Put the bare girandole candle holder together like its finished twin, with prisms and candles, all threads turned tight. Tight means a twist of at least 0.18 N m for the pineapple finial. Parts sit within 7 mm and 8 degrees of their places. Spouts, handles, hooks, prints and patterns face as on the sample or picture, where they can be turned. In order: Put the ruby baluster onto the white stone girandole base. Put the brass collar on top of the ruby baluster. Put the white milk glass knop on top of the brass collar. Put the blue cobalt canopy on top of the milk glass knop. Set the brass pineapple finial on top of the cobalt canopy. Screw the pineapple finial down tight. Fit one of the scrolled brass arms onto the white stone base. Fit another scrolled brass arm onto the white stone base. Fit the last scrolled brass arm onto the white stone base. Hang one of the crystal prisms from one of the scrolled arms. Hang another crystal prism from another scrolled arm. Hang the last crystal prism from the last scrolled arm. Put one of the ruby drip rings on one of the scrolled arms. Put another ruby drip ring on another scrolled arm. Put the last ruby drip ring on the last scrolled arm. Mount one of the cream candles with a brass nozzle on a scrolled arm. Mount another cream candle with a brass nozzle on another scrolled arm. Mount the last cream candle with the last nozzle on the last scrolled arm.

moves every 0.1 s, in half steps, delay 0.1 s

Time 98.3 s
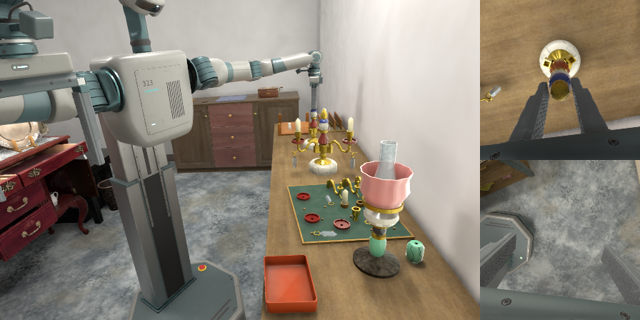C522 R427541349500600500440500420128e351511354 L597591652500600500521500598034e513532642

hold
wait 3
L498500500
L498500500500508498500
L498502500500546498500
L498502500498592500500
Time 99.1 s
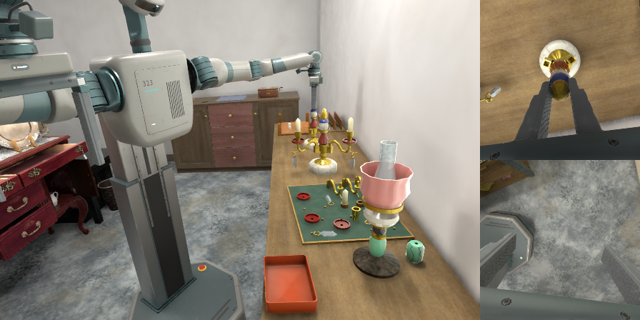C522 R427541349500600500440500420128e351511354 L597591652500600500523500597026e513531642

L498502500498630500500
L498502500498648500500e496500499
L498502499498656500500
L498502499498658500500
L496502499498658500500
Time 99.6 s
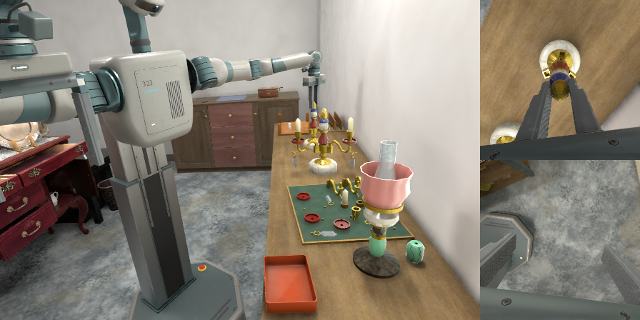C522 R427541349500600500440500420128e351511354 L597591652500600501588500548026e513531642

L496500499498658500500e500498500
L496500499498660500500
L496500499498660500500
L496500499498660500500
L496500499500658500500e502500500
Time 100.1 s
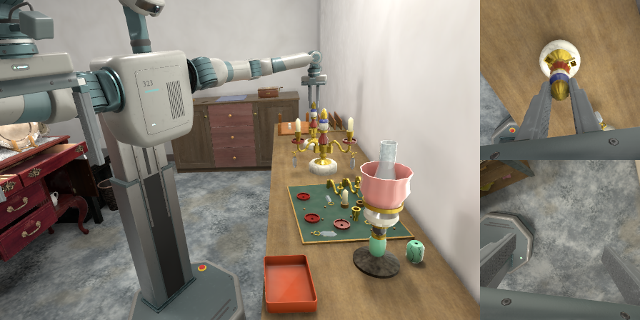C522 R427541349500600500440500420128e351511354 L597591652500600500586500448026e512530642

L496500499500658500500
L496500499500658500500
L496500499500660500500
L496500499500660500500e504498499
L496500499500660500500
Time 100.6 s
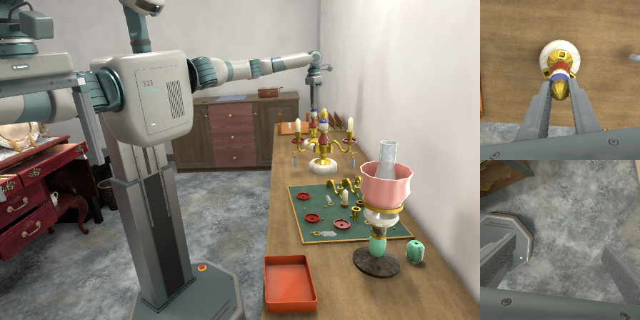C522 R427541349500600500440500420128e351511354 L597591652500600500499500400026e512530642

L496500499500658500500
L494500501500658500500e502500500
L494500501500658500500
L496500501500660500500
L496500501500660500500
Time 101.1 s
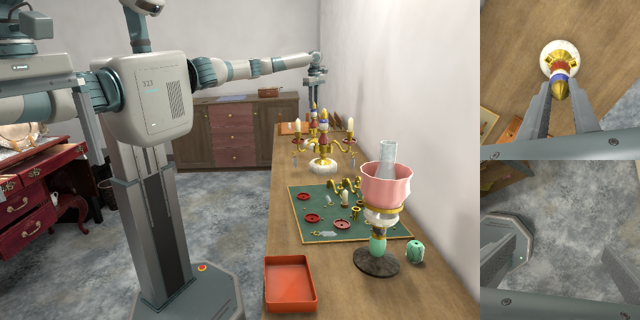C522 R427541349500600500440500420128e351511354 L597591652500600500413500450026e513529642

L496500501500658500500e498500499
L496500501500658500500
L496500501500658500500
L496500501500658500500
L496500501500658498500e498504500
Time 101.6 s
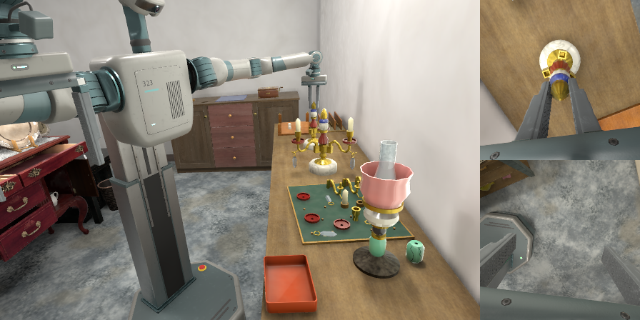C522 R427541349500600500440500420128e351511354 L597591652500600500414500551026e513529642

L496500501500650498500
L496500501500612498500
hold
hold
hold
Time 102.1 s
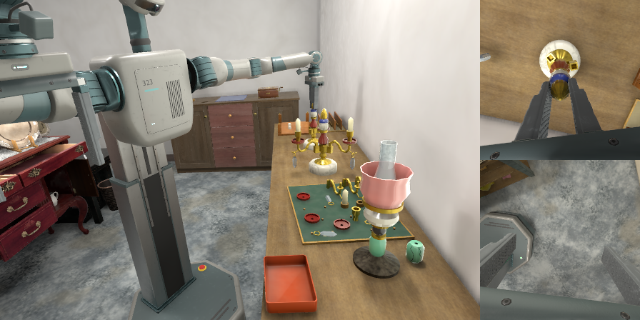C522 R427541349500600500440500420128e350510354 L597591652500600500474500597026e513529642

hold
hold
L498500500500500500510
L498500500500500500508
hold
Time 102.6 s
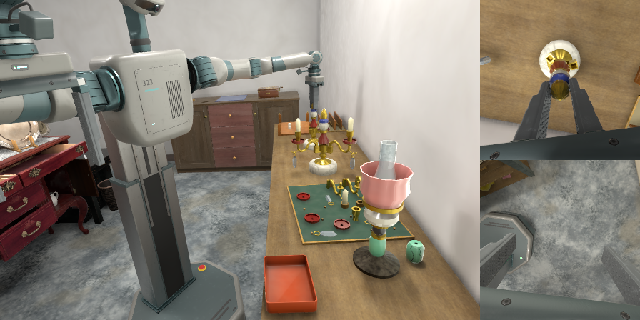C522 R427541349500600500440500420128e350510354 L597591652499600500477500597036e513529642

hold
L498496499500492498500
L498496499500454498500
L496496499500408498500
L496496501500370500500
L498498500500352500500e501504498
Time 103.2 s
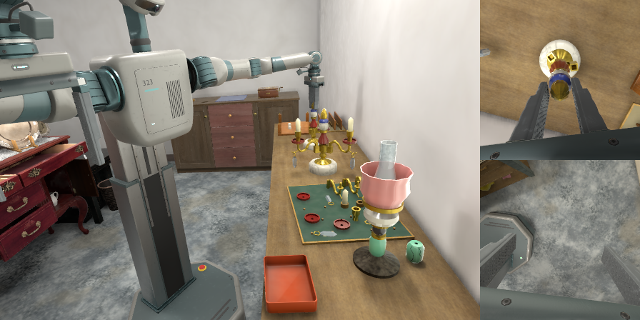C522 R427541349500600500440500420128e351510354 L597591652500600500460500592034e512529642

Re504504499 L498498500500346500500
L498498500500344500500
L498498499500342500500
L498496499500342500500
L498496499500342500500
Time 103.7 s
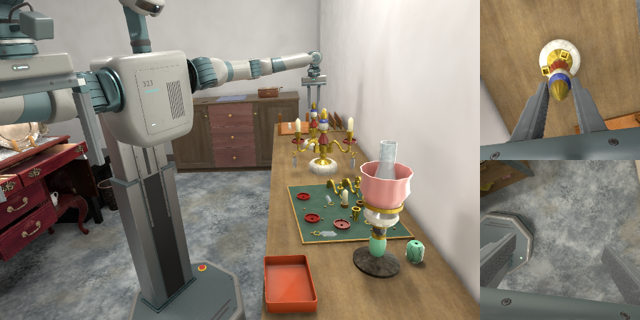C522 R427541349500600500440500420128e351511354 L597591652500600500401500516034e512530642

L496496501500342500500
L496498501500342500500
L498498500500342500500e503504497
L498498499500344500500
L498498499500344500500
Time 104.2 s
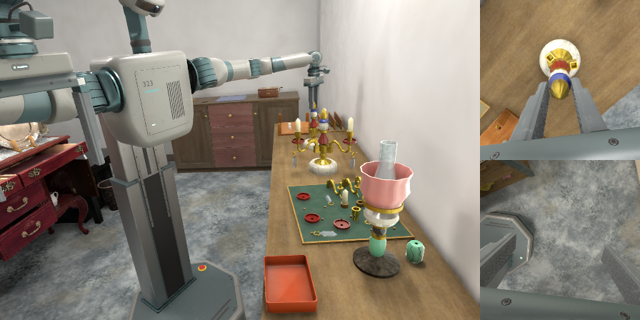C522 R427541349500600500440500420128e351511354 L597591652500600500436500423034e512529642

L496498499500344500500
L496498501500342500500e504500499
L496496501500342500500
L498496500500342500500
L498496500500342500500e505506497
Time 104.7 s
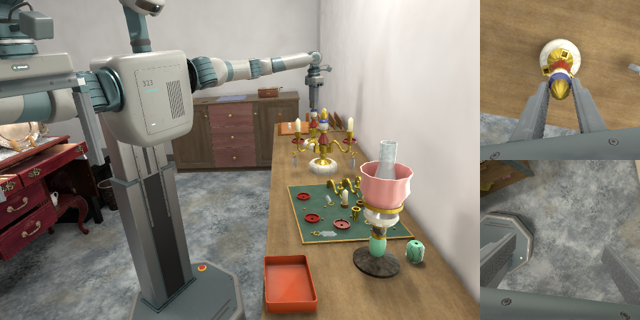C522 R427541349500600500440500420128e351511354 L596591652500600500534500406034e512530642

L498498499500342500500
L498498499500342500500
L498498500500342500500
L498498500500342500500e503504497
L498496500500342498500
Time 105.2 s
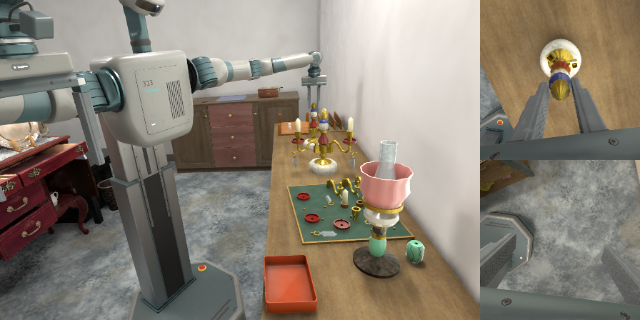C522 R427541349500600500440500420128e351511354 L597591652499600500598501482034e513530642

L498496499500342498500
L496498499500344500500
L496498499500344500500e502502500
L498498500500350500500
L498498500500388500500
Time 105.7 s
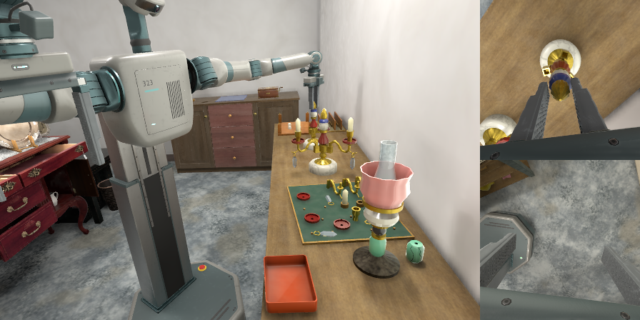C522 R427541349500600500440500420128e351511354 L597591652500600500566500575034e513531642

hold
L498496499500472500500
hold
hold
hold
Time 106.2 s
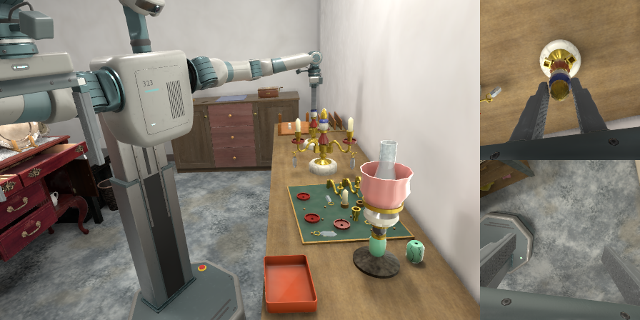C522 R427541349500600500440500420128e351511354 L597591652500600500522500597034e513531642

L496498501500500500467
hold
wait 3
L496508501
L496514501500508500500
L496516501500544500500
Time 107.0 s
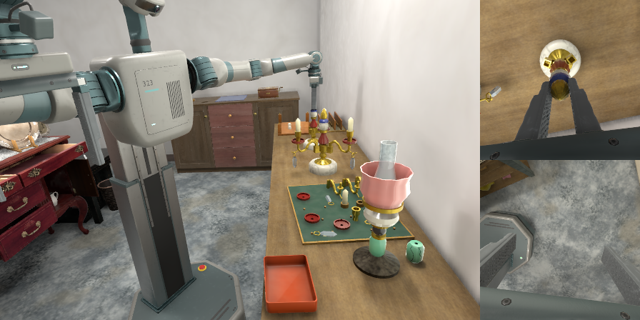C522 R427541349500600500440500420128e351511354 L597591652500600500522500598025e513531642

L496518501500586500500e500506500
L496518501500620500500e494508501
L496518501500638500500e494510501
L496516501500646500500
L496516501500648500500
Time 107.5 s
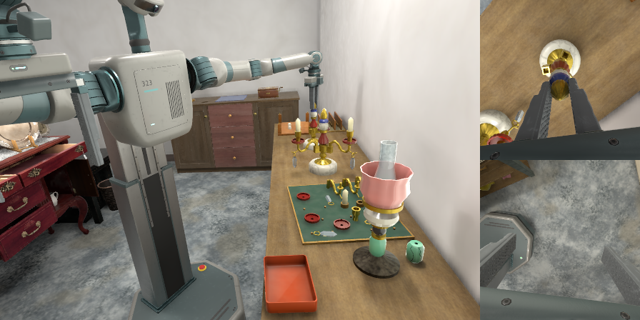C522 R427541348500600500440500420128e351511354 L597591652500600500574500568025e513531642

L496516501500650500500
L496516501500650500500
L496516501500650500500e497502503
L496516501498648500500e494504501
L496516501498648500500e496506501
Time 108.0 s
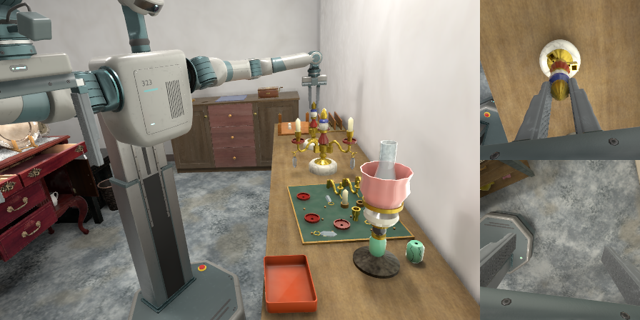C522 R427541348500600500440500420128e351511354 L597591652500600500599500486025e513530642

L496516501500648500500e497504503
L496516501500650500500e497502503
L496516501500650500500e497500503
L496516501500650500500e497500503
L496516501500650500500e497498503
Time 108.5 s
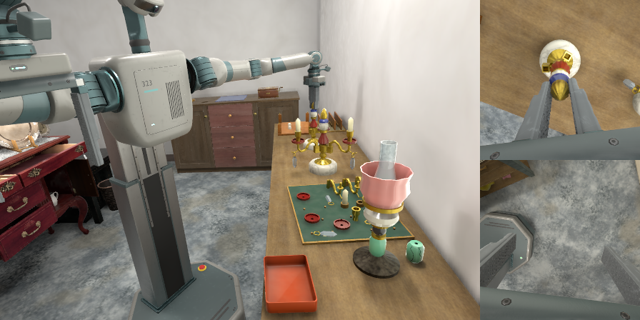C522 R426541348500600500440500420128e351511354 L597591652500600500535500406025e513530642

L496516501500650500500e499500502
L496516501500650500500e499500502
L496516501500650500500e499502502
L496516501500642500500e499500502
L496516501500606500500e499502502
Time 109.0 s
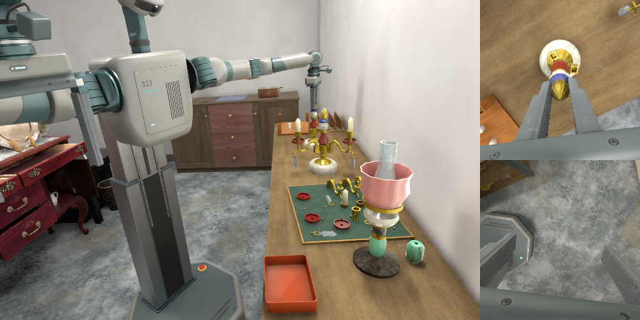C522 R426541348500600500440500420128e351511354 L597591652500600500442500419025e513530642

hold
L496516501500528500500
hold
hold
hold
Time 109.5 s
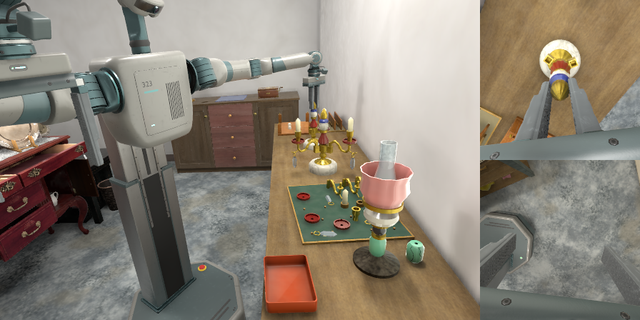C522 R426541348500600500440500420128e351511353 L597591652500600500417500445025e513530642

L496516501500546500500
L496516501500592500500
L496516501500634500500
L496516501500642500500
L496516501500610500500e496506501
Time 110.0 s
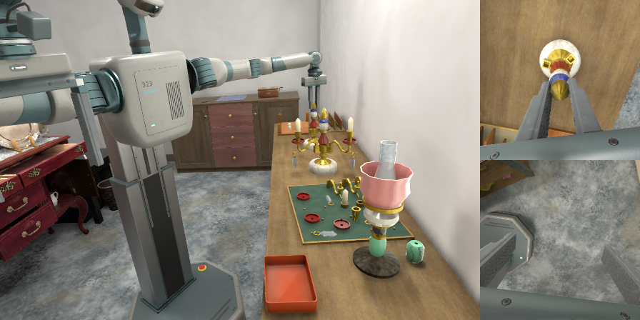C522 R427541348500600500440500420128e351511353 L597591652500600500401500485025e513529642

L496516501500568500500e494508501
hold
hold
hold
hold
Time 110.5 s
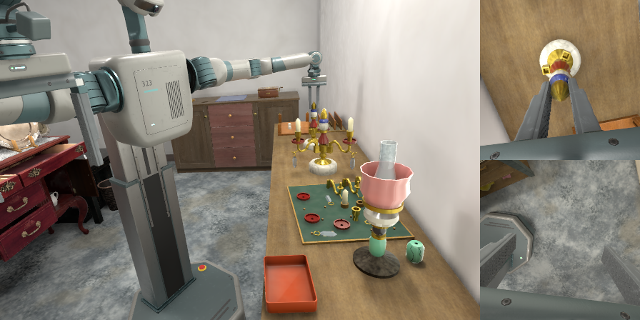C522 R426541348500600500439500420128e351511354 L597592652500600500403500523025e513529642

L497498503
L495484503
L490478500500506500500
L483474496500508500500
L472474486500510500500
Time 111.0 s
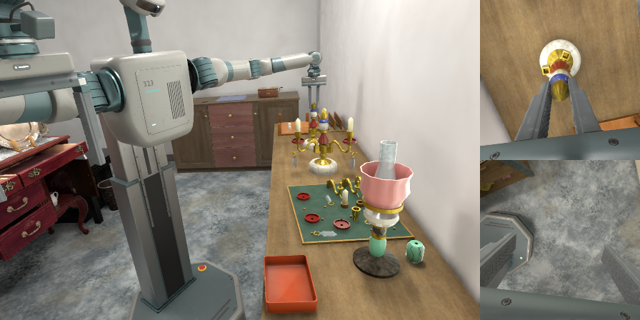C522 R427541349499600500439500420128e351511354 L596592652500600500403500525025e512530643

L459474477500512500500
L447476468500518500500
L439480463498520500500
L436482464500522500500
L438474466500522500500e453522518
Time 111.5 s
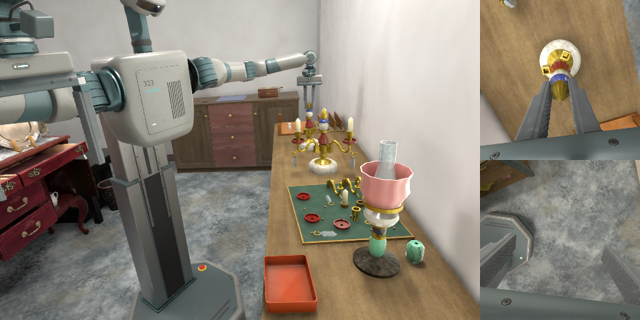C522 R427541349500600500440500420128e350511354 L589590648500600500406500534025e505532646

L443474471500520500500e456520515
Re504504499 L453474475500516500500e466514511
L462480479498512499500
L471484484498508499500
L481490490
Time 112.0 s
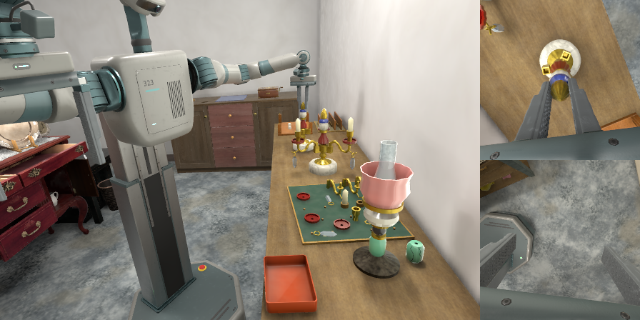C522 R427541349500600500440500420128e350511354 L579589643500600500411500545025e496535649

L488500495
L493506498502502500500
L495506497
L495500497
hold
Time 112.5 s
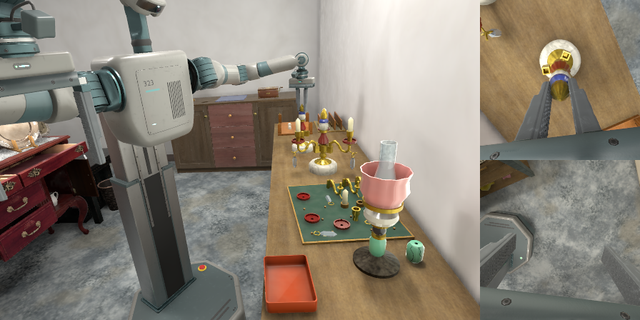C522 R427541349500600500440500420128e351511354 L578592642500600500412500547025e494536650

hold
hold
hold
L496502499500500500513
hold
hold
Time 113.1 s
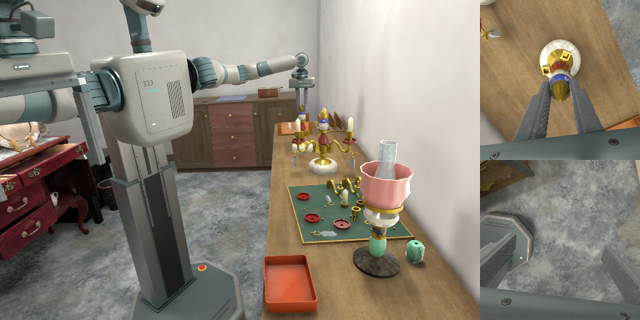C522 R427541349500600500440500420128e351511353 L578591642500600500412500547039e494536650

hold
L499488502
L499464502
L498432499e510472500
L501404494500498500500e515442501
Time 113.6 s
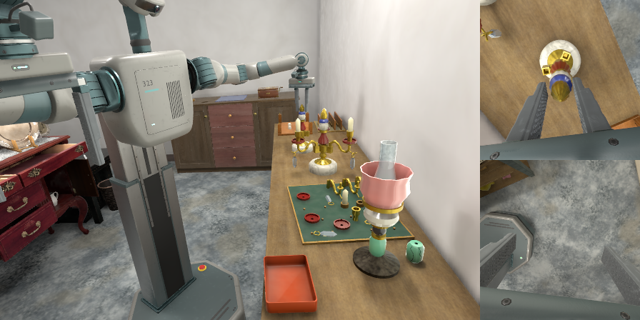C522 R427541349500600500440500420128e351511353 L578591642500600500412500547038e494535650

L511404468502494500500e522430497
L530426431504488499500e544438487
L548454395505484497500
L559476374507480496500
L561484363509478496487
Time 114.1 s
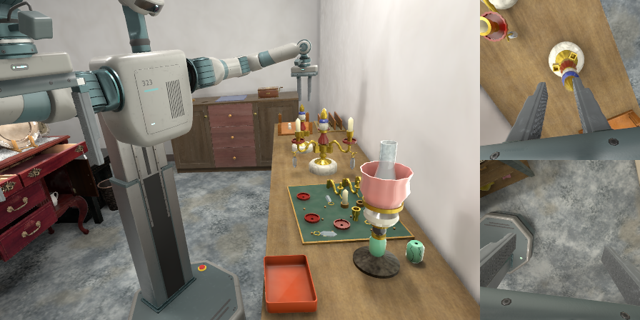C522 R427541349500600500439500420128e351511353 L582576635501600502409500542038e500525649

L556486360509476496500
L550488360510476498500
L545488359510476498500
L543488357510476498500
L540488354509476496500
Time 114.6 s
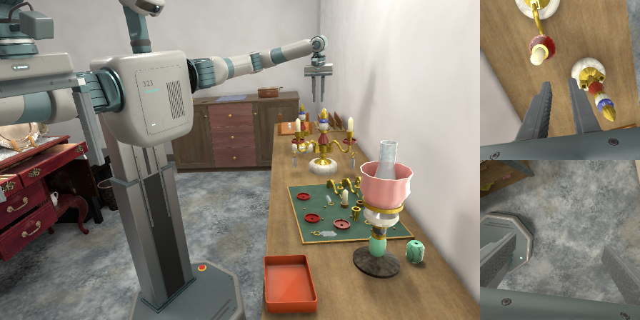C522 R427541349500600500440500420128e351511353 L593573608502600509404499528025e517522640

L534490354509476496500
L528490353510474498500
L523490352510474498500e593490403
L517490352510476498500e592488397
L511492351510476498500e589488392
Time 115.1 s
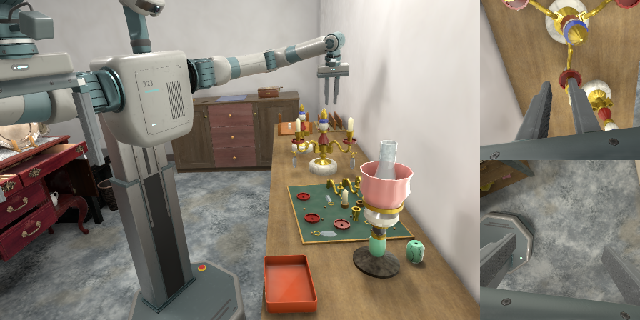C522 R427541349500600500440500420128e351511353 L600572580502599516401500512025e536521624

L504494351510476500500e585488384
L498496350510476500500e578490382
L494504351508478500500e575494376
L492522358508478500500e565502379
L490550369508480500500e556510383
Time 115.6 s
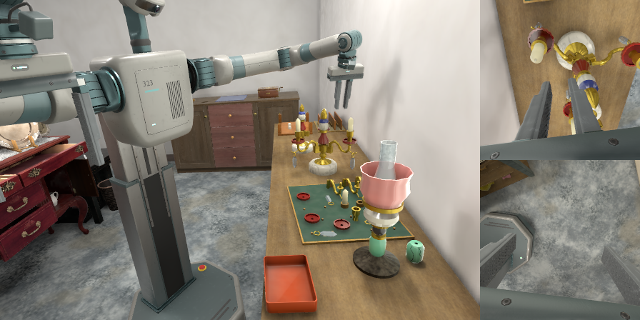C522 R427541349500600500440500420128e351511354 L602571551499597523400500496025e552519603

L490580385506482501500
L494606402506484501500
R499496502 L496620417504486501500
L496630427504486501500
L493634432504488499500
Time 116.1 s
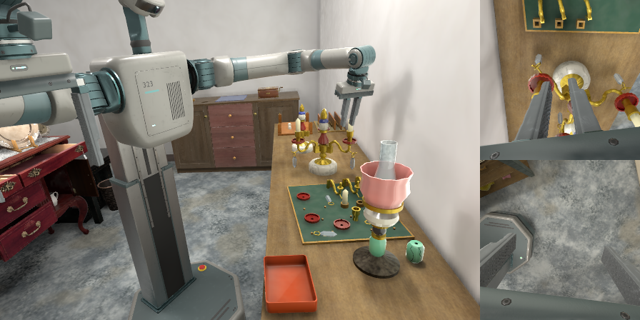C522 R427541348500600500440500420128e351512354 L601586529495596527401500484025e561523584

L491634430504488499500
L490630428504490499500
L489624429504490501500e509560411
L489608437502490501500e505550420
L488586450502492500500
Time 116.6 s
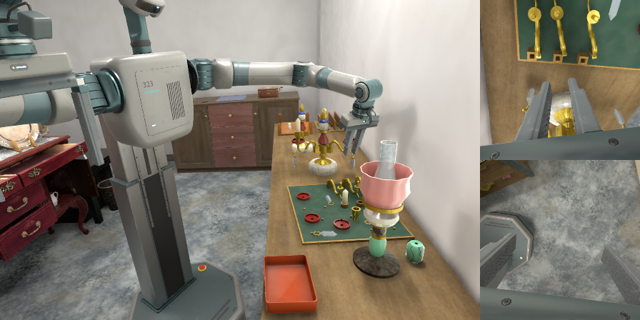C522 R427541349500600500440500420128e351512354 L600611515492595530403500476025e564535569

L492558467
L493532481
hold
hold
hold
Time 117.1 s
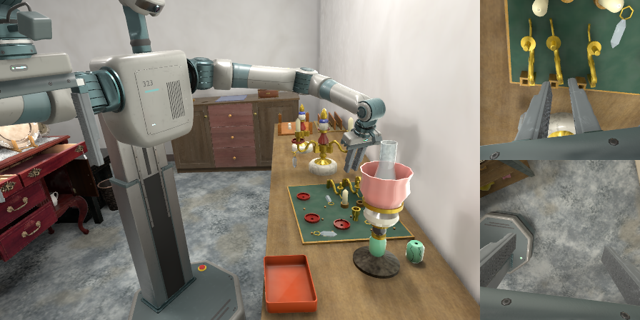C522 R427541348500600500440500420128e350511354 L599623508491595531404500472025e564540560

hold
hold
hold
L501498504
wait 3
L499498502
hold
hold
L497520511500498500500
L494542518
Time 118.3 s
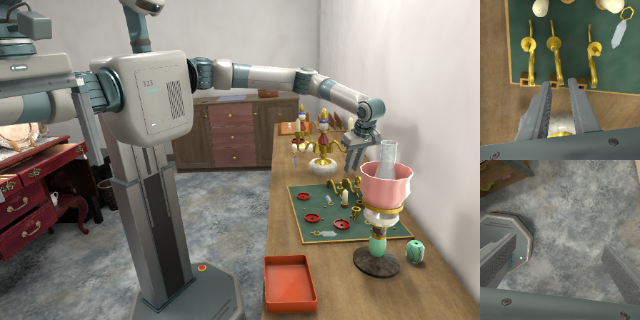C522 R427541348500600500440500420128e350511354 L599623508492595531404500473025e564540560

L492564525
L492570527
L494562524
L495548520
L495530512
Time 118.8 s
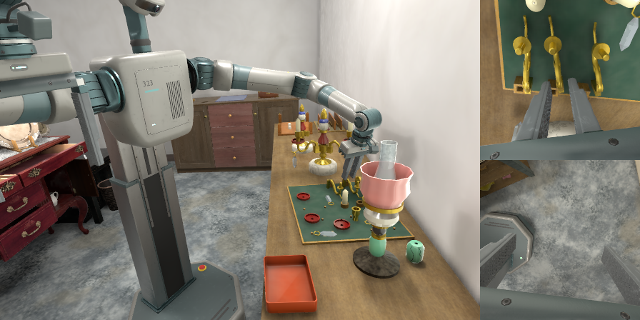C522 R427541348500600500440500420128e350511354 L598634512491595531404500472025e563545562

hold
hold
hold
L500498502500500500475
hold
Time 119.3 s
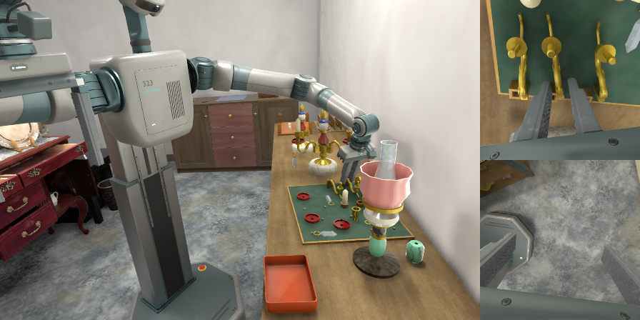C522 R427541348500600500440500420128e350511354 L597638513491595531404500472025e563547563

hold
hold
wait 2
L498470500
L497444503500498498500
L493424506499484494500e505462521
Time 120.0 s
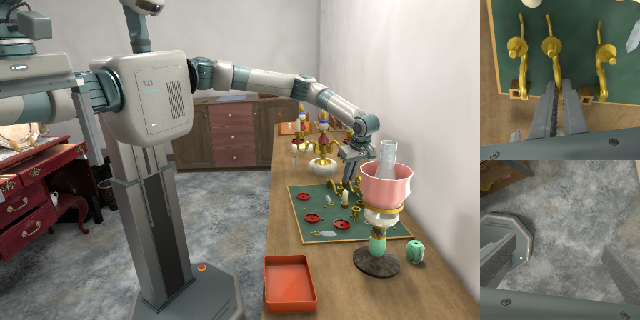C522 R427541348500600500440500420128e350511354 L598637513491595531404500472009e563547562

L488420511496470491500e503460536
L483432515495454487500e497466548
L480446517492446485500e495476553
L475454523492440483500e492480558
L472456530492436483500
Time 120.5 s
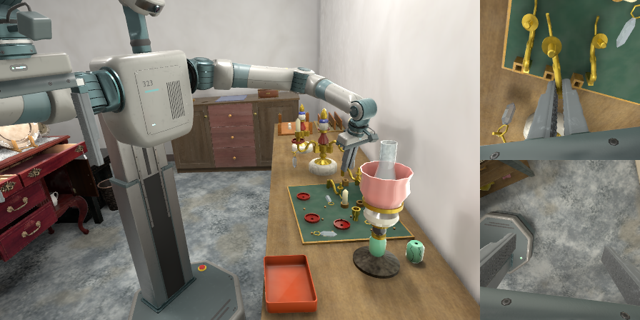C522 R427541349500600500440500420128e350511354 L596624515492596527411506454009e563540570

L465450535492434483500
L461444543492434483500
L455434550492434485500
L450426556493434487500
L446418563493434489500
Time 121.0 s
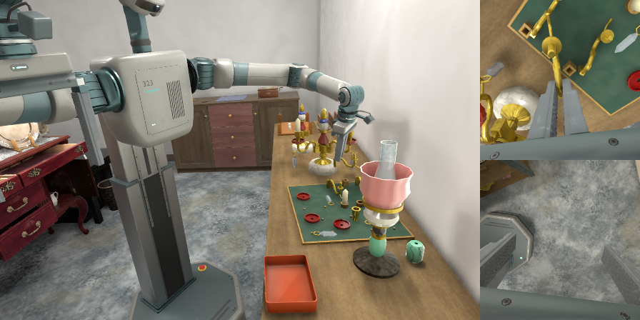C522 R427541349500600500440500420128e350511354 L590615521493598519440511421009e559536586

L443412570491434490500
L441404578491434490500
L439398585492434492500
L438390592492434492500
L439384595490434494500
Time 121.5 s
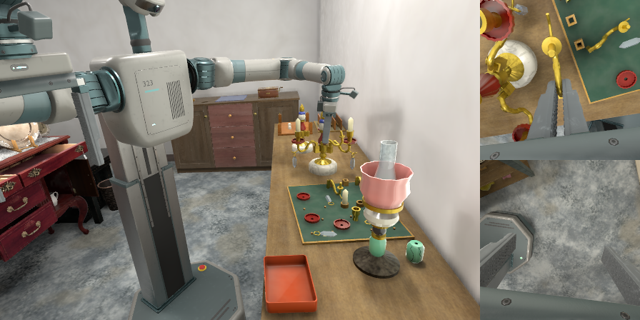C522 R427541349500600500440500420128e351511354 L579598534495599510480509402009e550529606

L442378599491436496500
L445378602491436496500
L449380610491438498500
L452390615491438498500
L455414625490436500500
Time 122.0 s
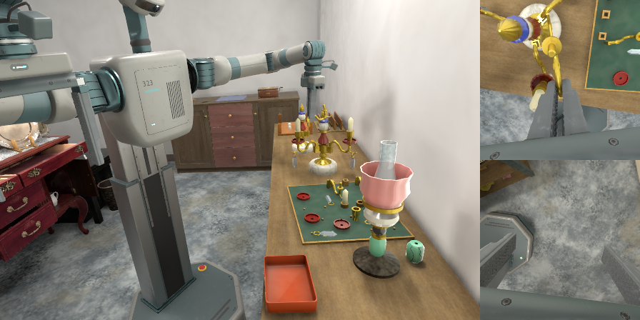C522 R427541349500600500440500420128e351511354 L569576553497600502523503403009e534522627

L458442632490434500500e380496589
L465472641490434500500e371504586
L472492647490434502500
L483502655490434502500
L490508661489434505500
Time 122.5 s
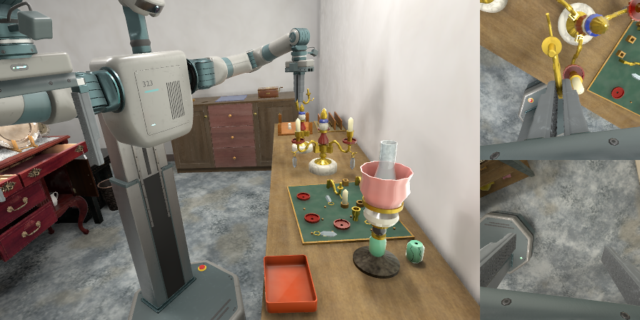C522 R427541349500600500440500420128e351511353 L561565578497600494561497421009e510520644

L500508665489436505500e385504545
L508508665491438504500
L516506665491440504500e419484524
L524506665493444506500e442476514
Re500500500 L531504667493448506500e465476509
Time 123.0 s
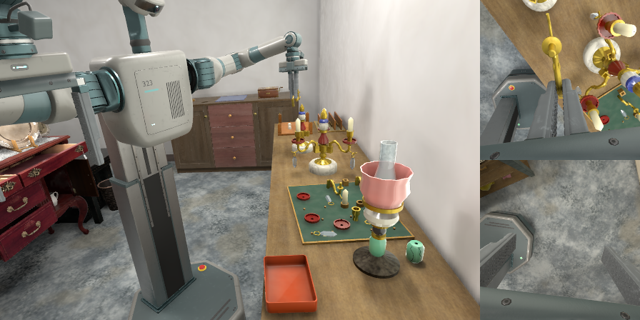C522 R427541349500600500440500420128e351511353 L561567608498599485589495454009e488521653

L537504666493450506500e490486502
L541502665493454506500e514490497
L544512662493456506500e533496492
L545538650495460505500
L548564628497466505500
